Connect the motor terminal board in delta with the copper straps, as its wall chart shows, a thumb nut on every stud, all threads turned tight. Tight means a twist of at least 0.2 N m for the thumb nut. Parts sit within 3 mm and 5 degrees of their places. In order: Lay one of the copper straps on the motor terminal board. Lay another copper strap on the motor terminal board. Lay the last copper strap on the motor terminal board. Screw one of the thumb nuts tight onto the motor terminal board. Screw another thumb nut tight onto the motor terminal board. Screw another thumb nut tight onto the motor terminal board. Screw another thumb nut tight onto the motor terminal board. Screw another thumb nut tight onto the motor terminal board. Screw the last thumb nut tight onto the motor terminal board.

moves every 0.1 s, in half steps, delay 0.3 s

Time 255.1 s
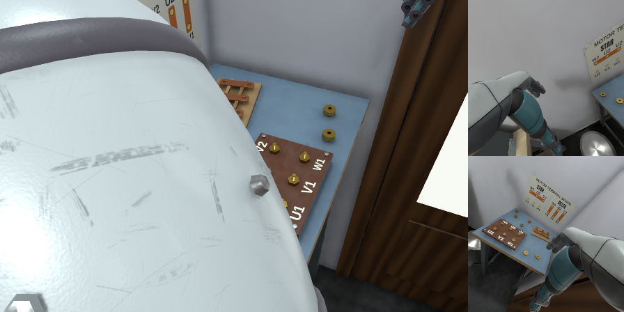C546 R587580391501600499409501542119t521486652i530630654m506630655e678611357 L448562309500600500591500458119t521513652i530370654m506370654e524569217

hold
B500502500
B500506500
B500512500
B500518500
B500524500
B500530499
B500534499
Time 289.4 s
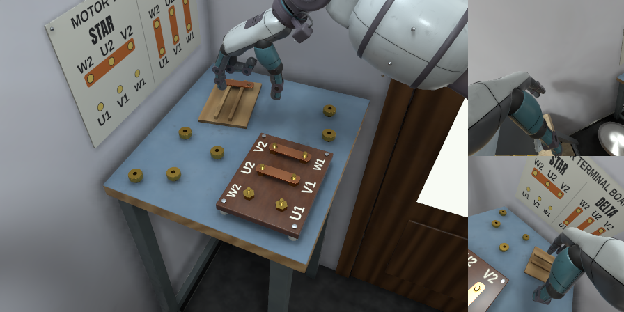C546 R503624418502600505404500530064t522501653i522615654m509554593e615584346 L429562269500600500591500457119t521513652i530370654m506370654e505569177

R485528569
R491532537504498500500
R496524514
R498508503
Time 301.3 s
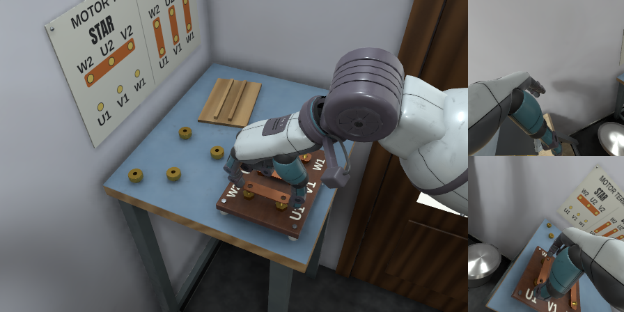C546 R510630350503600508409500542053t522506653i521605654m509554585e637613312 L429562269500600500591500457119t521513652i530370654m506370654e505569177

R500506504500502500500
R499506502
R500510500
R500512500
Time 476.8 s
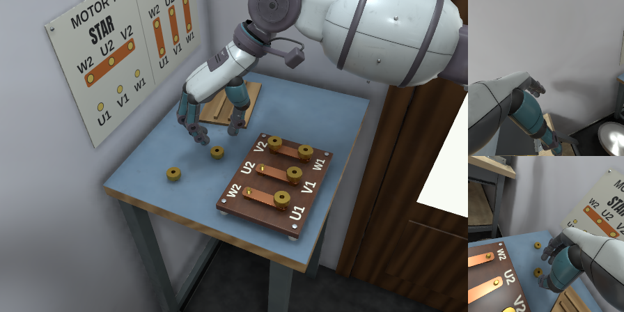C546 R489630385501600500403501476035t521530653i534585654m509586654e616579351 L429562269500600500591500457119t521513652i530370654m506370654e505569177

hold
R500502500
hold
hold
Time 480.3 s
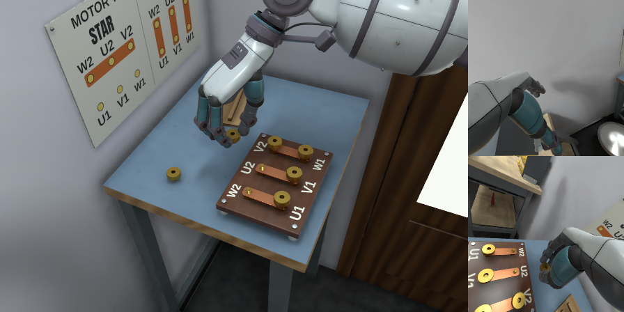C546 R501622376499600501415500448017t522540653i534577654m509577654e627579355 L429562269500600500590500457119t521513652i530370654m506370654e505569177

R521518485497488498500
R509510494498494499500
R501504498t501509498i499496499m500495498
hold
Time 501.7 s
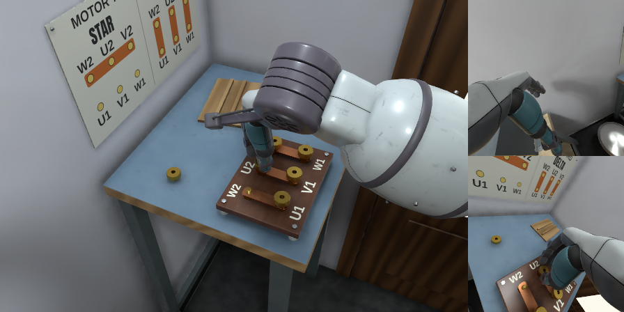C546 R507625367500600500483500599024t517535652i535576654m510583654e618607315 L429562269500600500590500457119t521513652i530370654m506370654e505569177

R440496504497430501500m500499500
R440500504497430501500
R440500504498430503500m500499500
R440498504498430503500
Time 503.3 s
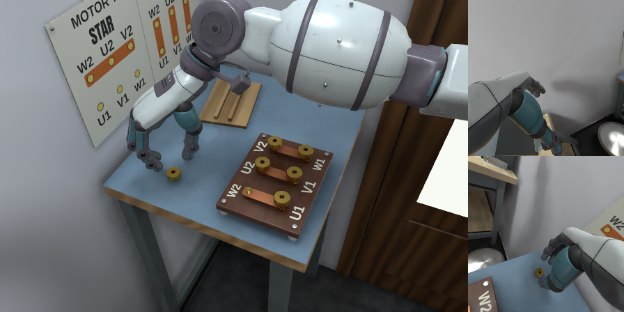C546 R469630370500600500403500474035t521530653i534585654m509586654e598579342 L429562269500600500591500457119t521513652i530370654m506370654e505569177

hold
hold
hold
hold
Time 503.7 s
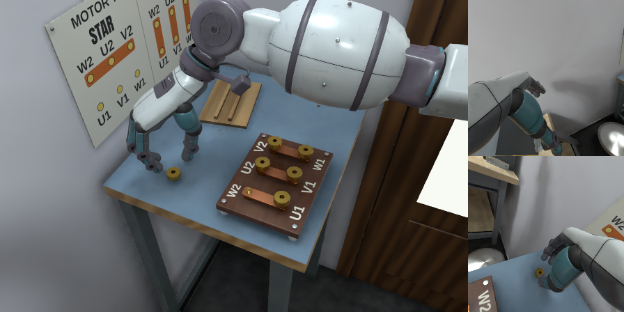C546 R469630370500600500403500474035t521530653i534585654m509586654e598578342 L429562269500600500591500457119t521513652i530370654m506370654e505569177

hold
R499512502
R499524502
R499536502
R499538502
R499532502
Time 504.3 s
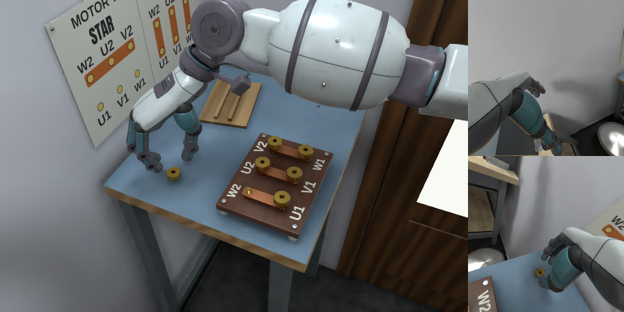C546 R469631371500600500403500474035t521530653i534585654m509586654e597579341 L429562269500600500591500457119t521513652i530370654m506370654e505569177

R500522500t501502500i500499500m500498500
R500512500t501506500i500495500m500495500
R500508500t500509500i500492500m500492500
R500504500t500510500i500490500m500490500 L500500500
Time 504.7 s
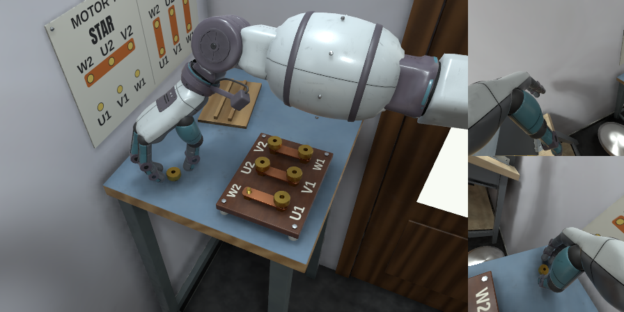C546 R469638371500600500403500474035t521530653i534585654m509586654e596580340 L429562269500600500591500457119t521513652i530370654m506370654e505569177

Rt500502500i500499500m500499500
Rt501506498i499499499m500498499
Rt501511496i499497498m499496497
Rt501513496i499494498m499494497
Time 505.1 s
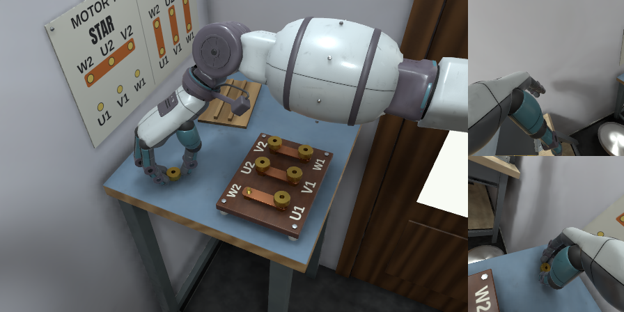C546 R469640371500600500403500474019t521538654i534577655m509578655e596580340 L429562269500600500591500457119t521513652i530370654m506370654e505569177

Ri499493499m499493498
hold
R500488500t500507499i500496499m500496499
R500468500t500507498
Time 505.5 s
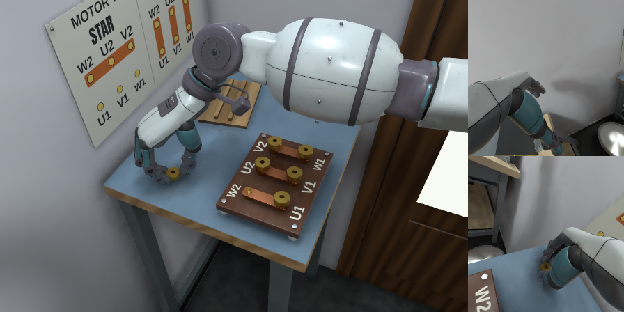C546 R469640371500600500403500474018t522540652i533578654m509578654e596580340 L429562269500600500591500457119t521513652i530370654m506370654e505569177

R504440498500496500500
R514416493500488500500
R538420482500478500500t500508498m500495498
R568448468498470499500t500510498i499496499
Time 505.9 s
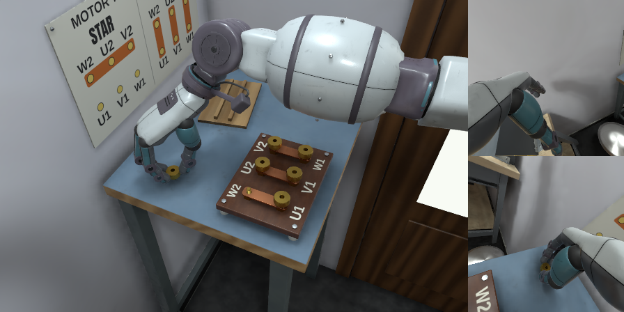C546 R468636371500600500403500474018t522539653i534577654m509578654e597579341 L429562269500600500591500457119t521513652i530370654m506370654e505569177

R594480458499466497500t500511497i499495499m500494498
R603494454498464499500t501512497
R601498453498464499500t501513496i499493498m500493497
R601506453497464498500
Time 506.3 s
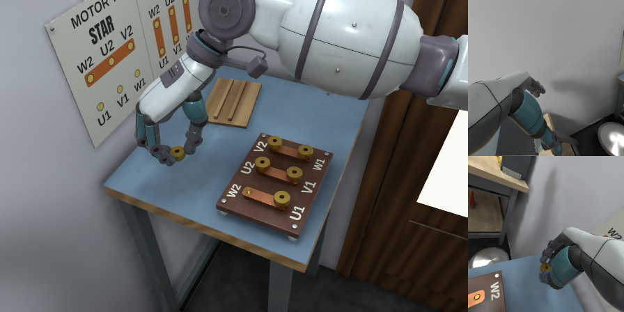C546 R478623366500600500409500459018t521539653i534577654m509578654e608580346 L429562269500600500591500457119t521513652i530370654m506370654e505569177

R585514460497468498500
R559522471497478498500
R531520484498488496500
R513512494
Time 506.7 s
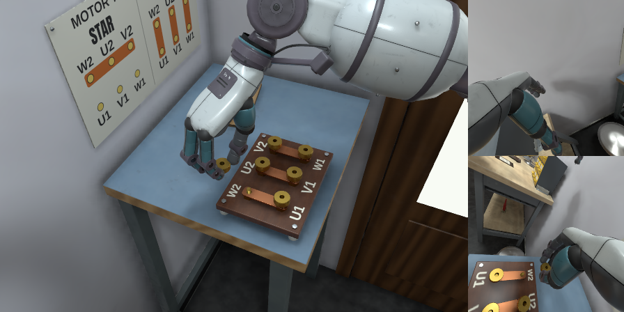C546 R498622357499600501422500438017t521540653i534576654m509578654e625585349 L429562269500600500590500457119t521513652i530370654m506370654e505569177

R503504499498498499500t501511497i499495498m500493498
Rt500508498i499496499m500495498
hold
hold
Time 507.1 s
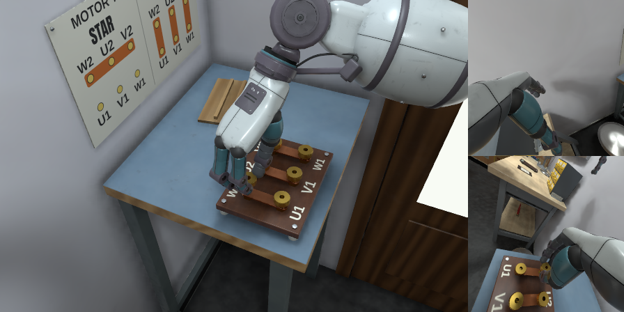C546 R504625354500600500427500432017t521540653i534576654m509578654e628585349 L429562269500600500591500457119t521513652i530370654m506370654e505569177

hold
hold
hold
R502510501
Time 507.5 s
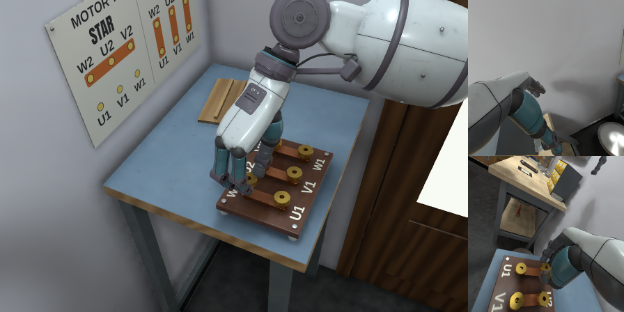C546 R504625354500600500427500432018t521539653i534577654m509578654e627585349 L429562269500600500591500457119t521513652i530370654m506370654e505569177

R501518503
R501522503
R499516502500502500500
R500510500500520500500
R500506500500534500500
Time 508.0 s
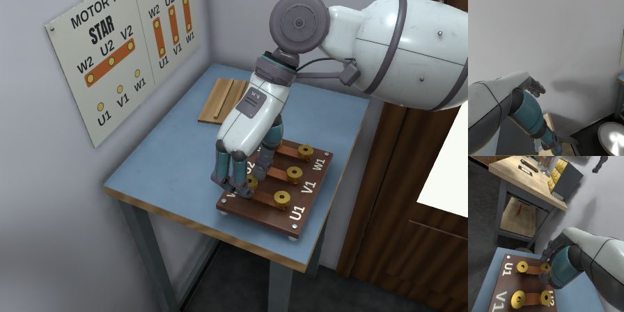C546 R504628354500600500427500432018t521539653i534577654m509578654e628586348 L429562269500600500591500457119t521513652i530370654m506370654e505569177

R502502501500528500500t501510498
R502502501t501511497i499495498m500494498
Rt502512497i499494498m499492498
Rt502513496
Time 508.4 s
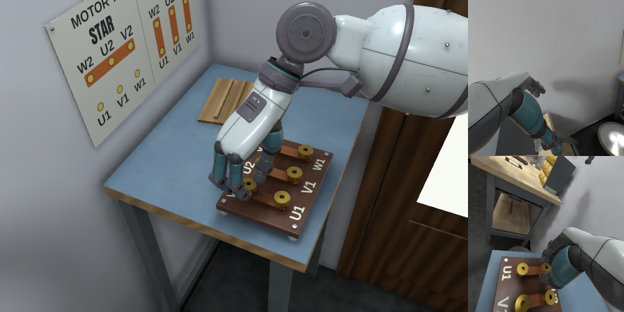C546 R504629354500600499417500445018t520539653i534576654m509579654e631588347 L429562269500600500591500457119t521513652i530370654m506370654e505569177

hold
R502502501500510500500m500493497
R500502500500526500500
R500502500500540500500t501506498i499497499m500496498
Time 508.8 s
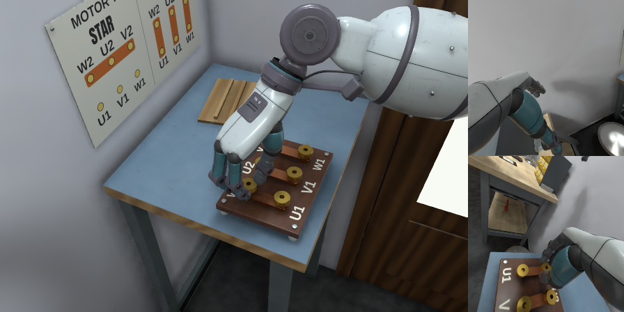C546 R504629354500600499416500445017t521540653i534576654m509578655e631588347 L429562269500600500591500457119t521513652i530370654m506370654e505569177

R500500500500544500500t500500501i500499500m499500500
R500500500500536504500t500499500i500501500
R497498501498520515500m500501500
R494498498495506523500t500500499i500501500
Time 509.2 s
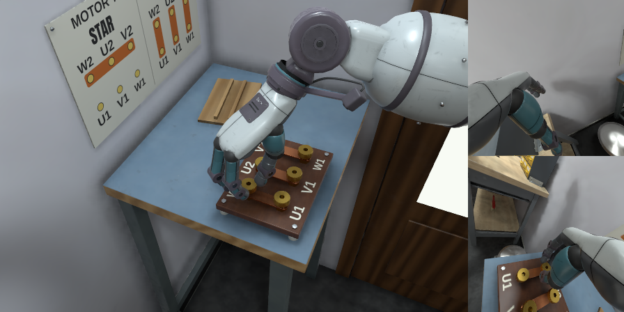C546 R504629354500600499406500466018t521539653i534577654m509579654e636591344 L429562269500600500591500457119t521513652i530370654m506370654e505569177

R489494498492500531500t501500500i500502500m500502500
R490496486493500526500t500497499i500505500m500505500
R490498467t501499499m500504500
R478500457i500503500
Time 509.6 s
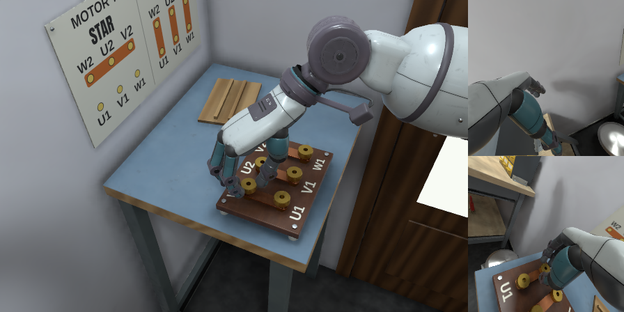C546 R503629354487599496404486474026t521533654i534578654m508580654e642595341 L429562269500600500590500457119t521513652i530370654m506370654e505569177

R459500464t503505499i500502500
R449500491t501506499m501500500
R452502519
R471502538t499502500
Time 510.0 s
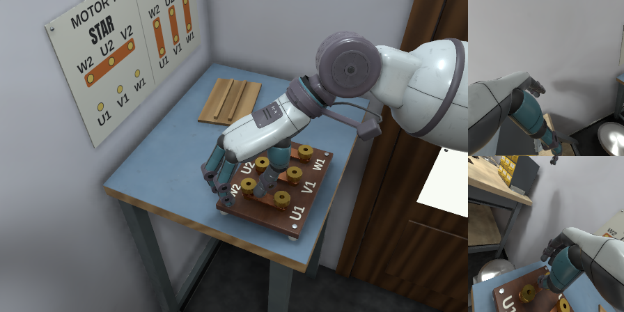C546 R499628348481598494405480475033t523530653i534583654m508584654e641598337 L429562269500600500591500458119t521513652i530370654m506370654e505569177

R495500544501500503500t498500501
R520500539t497498501
R539502528t497495501e533502507
R548502510t497491502e542506501
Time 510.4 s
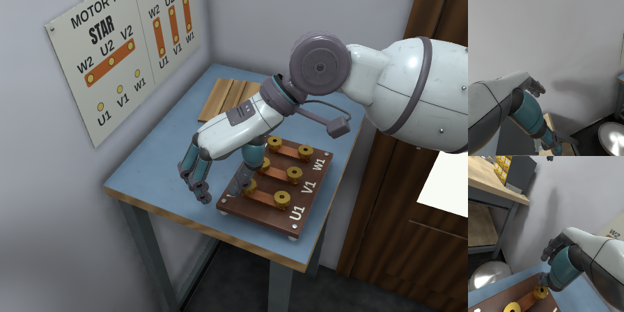C546 R492628353481598494405480475026t524537652i534584654m509584654e634596338 L429562269500600500591500458119t521513652i530370654m506370654e505569177

R548506488t500489502
R533504467t504486503
R516506449t508489502
R488502448t510497501
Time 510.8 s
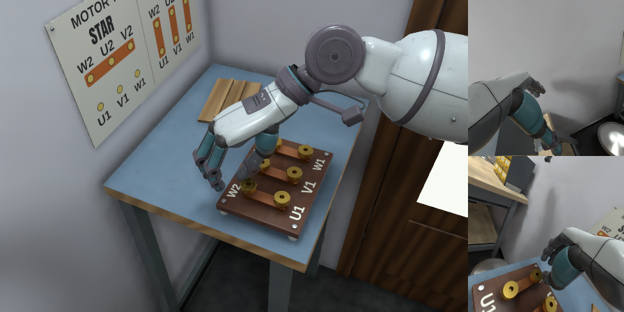C546 R499628356480598495405479475026t514537652i534584654m509584654e641596339 L429562269500600500590500457119t521513652i530370654m506370654e505569177

R460500463t507502500
R449500491t504503500
R455502519t500505499
R474502538t498505499
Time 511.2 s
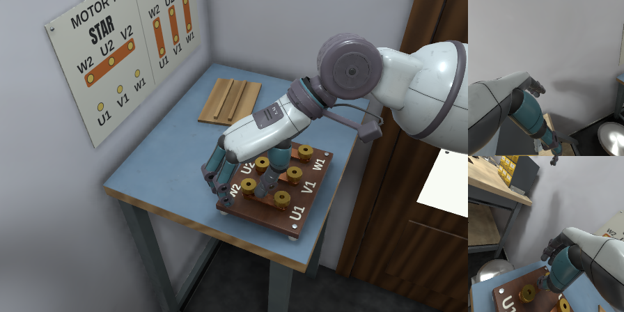C546 R498629347480598495405479475037t523526654i534584654m509584654e641599336 L429561269500600500591500458119t521513652i530370654m506370654e505569177

R496500547t494505499
R520500543t492501500
R540504530t493497501
R548504510t495493501
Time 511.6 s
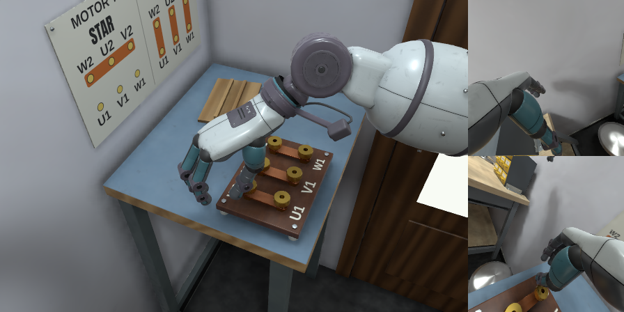C546 R492628352480598494405479475027t526536652i534584654m509584654e634597338 L429562269500600500591500458119t521513652i530370654m506370654e505569177

R550504489t499489502
R535502468t502487502
R516502449t508490502
R489500450t509497501
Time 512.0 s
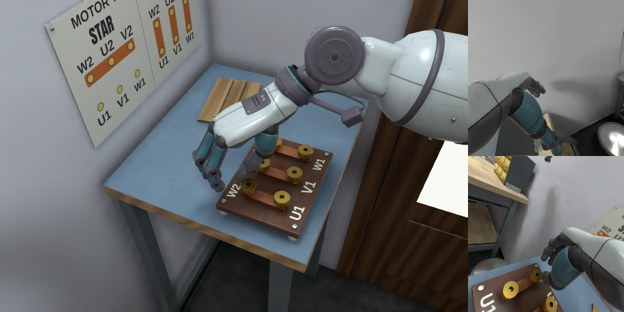C546 R499628356480598495405479475026t513537652i534584654m509584654e641596340 L429562269500600500590500457119t521513652i530370654m506370654e505569177

R463502462t509503501
R449504491t505505500
R453504518t502506500e447496497
R472502539t499505499
